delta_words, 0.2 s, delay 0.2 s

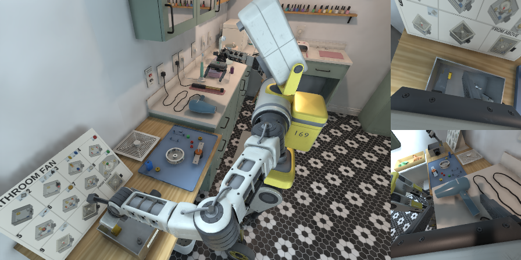R 117 532 1192, -44 57 -69, -85 0 53, 110. L -307 677 308, -46 87 18, 36 0 93, 32. Base. Camera 773, 0 64 76, 100 0 0

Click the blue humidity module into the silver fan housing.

R right 0 L right 12 up 11 away 63 ccw 16 open 3 B500500500
